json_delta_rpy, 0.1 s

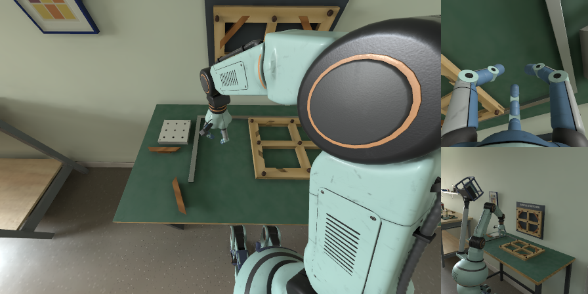R 427 221 72, -1 -2 -100, 87 49 -2, 40, tips 0 -29 146, 24 14 146, -24 14 146. Base. Camera 49 211 560, 55 1 -83, 1 -100 0

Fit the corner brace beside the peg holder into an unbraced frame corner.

{"arm": {"position": {"x": -4.6, "y": 26.6, "z": -0.5}, "rotation": {"roll": 0.4, "pitch": -0.3, "yaw": -5.8}}}
